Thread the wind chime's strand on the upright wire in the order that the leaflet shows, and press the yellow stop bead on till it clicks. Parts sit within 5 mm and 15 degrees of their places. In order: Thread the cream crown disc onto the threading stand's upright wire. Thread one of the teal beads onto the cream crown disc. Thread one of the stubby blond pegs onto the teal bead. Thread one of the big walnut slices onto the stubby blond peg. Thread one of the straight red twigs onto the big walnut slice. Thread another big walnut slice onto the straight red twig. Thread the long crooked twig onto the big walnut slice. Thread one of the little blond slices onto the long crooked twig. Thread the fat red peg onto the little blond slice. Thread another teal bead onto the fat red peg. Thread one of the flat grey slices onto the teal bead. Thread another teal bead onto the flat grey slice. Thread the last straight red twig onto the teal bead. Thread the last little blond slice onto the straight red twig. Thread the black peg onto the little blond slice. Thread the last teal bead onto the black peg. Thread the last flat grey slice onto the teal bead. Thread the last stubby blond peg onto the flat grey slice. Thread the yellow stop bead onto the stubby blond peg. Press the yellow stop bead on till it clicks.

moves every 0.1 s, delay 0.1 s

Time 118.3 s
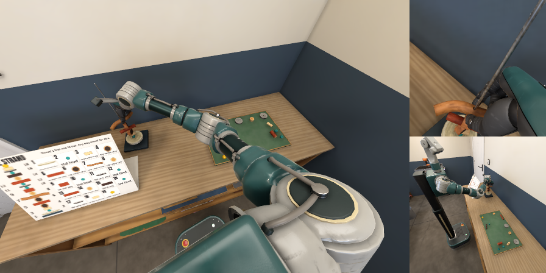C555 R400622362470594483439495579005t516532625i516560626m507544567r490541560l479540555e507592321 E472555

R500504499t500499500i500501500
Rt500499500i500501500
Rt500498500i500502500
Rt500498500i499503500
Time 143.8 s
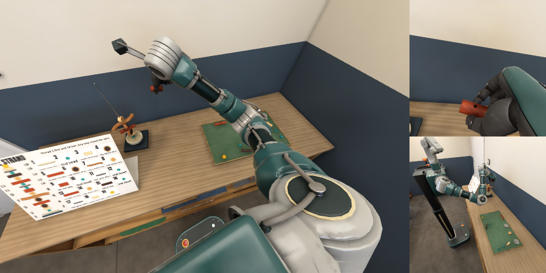C555 R453578364460591508501492600007t515531625i515563626m507544565r490541559l479540553e538590328 E472555

R448474497501487501500
R448474497501487500500
R449474497502487500500
R450478496502487500500e468473501
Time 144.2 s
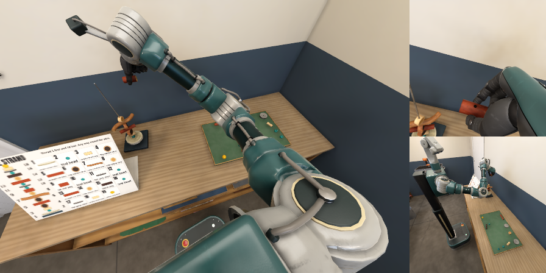C555 R431568363460592501482491598007t515531625i515563626m507544565r490541559l479540553e521581330 E472555

R451485497501487501500e474471501
R449495498501488501500e474477497
R449504497501489501500e470486492
R458511497501492500500e473493491
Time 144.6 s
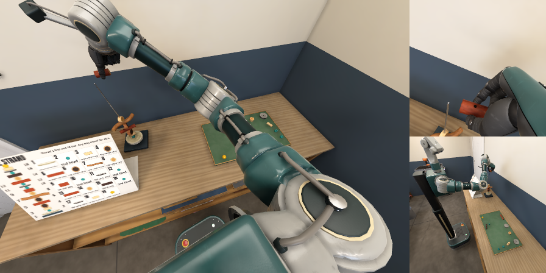C555 R411563362460592495465490593007t515531625i515563626m507544565r490541559l479540553e508570330 E472555

R471513498501496501500
R487509499
R497505498500500501500
hold
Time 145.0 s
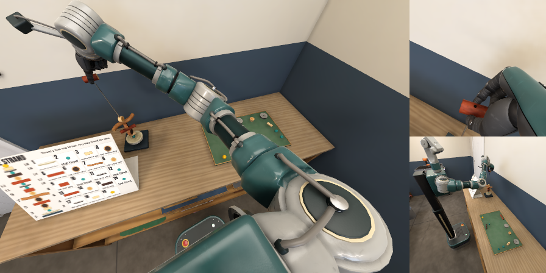C555 R401567361460592493460489591007t515531625i515563626m507544565r490541559l479540553e501569327 E472555

hold
hold
hold
R500501499501500500500
R500503499502500500500
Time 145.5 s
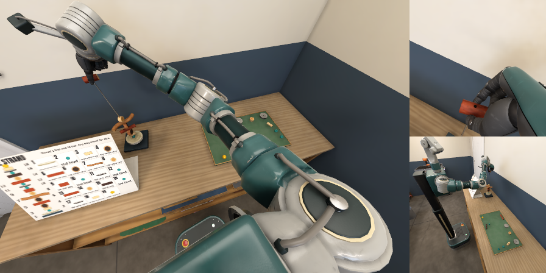C555 R401567361460591493460489591007t515531625i515563626m507544565r490541559l479540553e501569327 E472555

R500505498
R499505498
R499505498
R500505498
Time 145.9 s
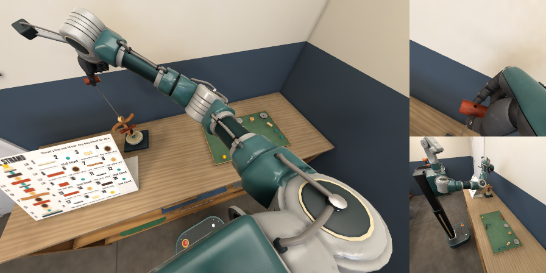C555 R401569362460592495460488591007t515531625i515563626m507544565r490541559l479540553e501571327 E472555

R500506498
R500506499t500505499i501494499m500500501r500501500
R499506498l500500501
R499505498i501494498m500500502r500500501
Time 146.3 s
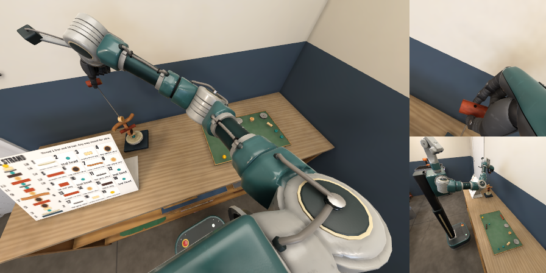C555 R401572362460592495460488591008t515531625i515563626m507544566r490542559l479540553e502572327 E472555

R499505498t500506498
R500505498
R500505499
hold
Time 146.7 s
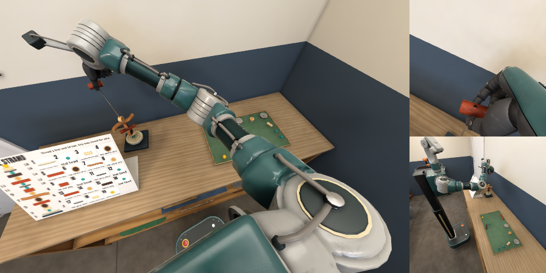C555 R401574361460592495460488591008t515531624i515563626m507544567r490541560l478540554e502574327 E472555

hold
hold
R500511498
R500525498
R500540498
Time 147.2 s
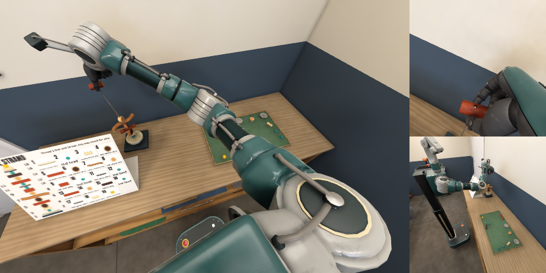C555 R401576362460592495460488591008t515530624i515563625m507544567r490541560l478540554e503575327 E472555

R500547498
R500551498e510525494
R500551499
R500546499
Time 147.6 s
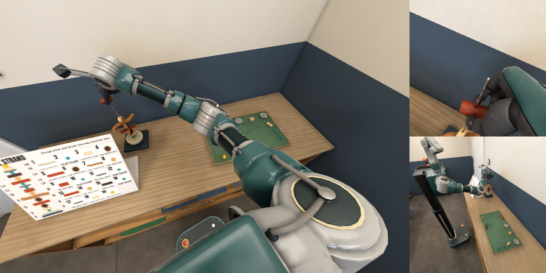C555 R401594362460592495460488591008t515531624i515563625m507544567r490541560l478540554e506585325 E472555

R499540498
R499527498
R500518498t500505499i500496499
R500509499t500502500i500499500
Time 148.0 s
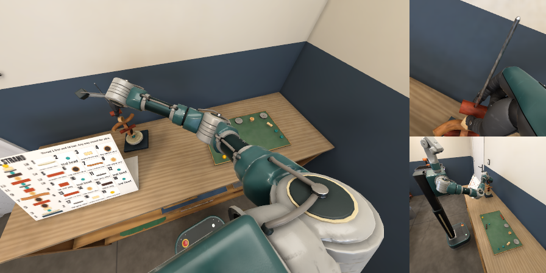C555 R401610362460592495460488591008t515531624i515563625m507544567r490541560l478540554e508593322 E472555

Rt500499500i500501500
R499500499t500499500i500501500
Rt500498500i500502500
Rt500497500i500502500
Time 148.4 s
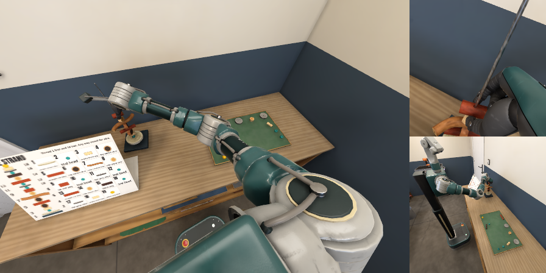C555 R401613362460592495460488591010t515529625i515564626m507544567r490541560l478540554e508594321 E472555

R500499498t500496500i500504500
Rm500500502r500500502l500500502
Rm500499503
R506497499m500500505r500500503l500500503
